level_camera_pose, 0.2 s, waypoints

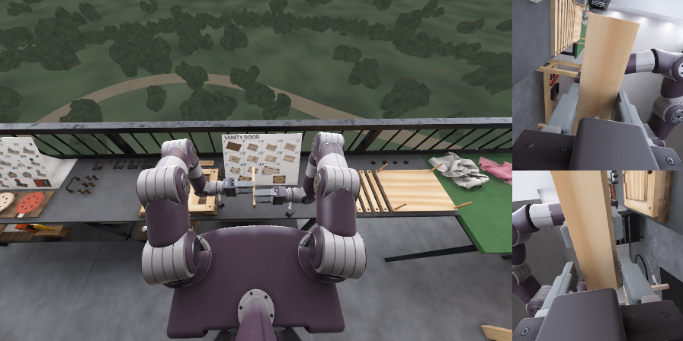R 3 702 305, -100 0 -3, 0 100 0, 60. L -21 704 350, 100 1 3, 1 -100 -1, 50. Base. Camera 903, 0 85 53, 100 0 0
R501675326400500497500600500060 L495676338600501503501400499050 B500500500

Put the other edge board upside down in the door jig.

R503675326 L494676338600500503501400499040
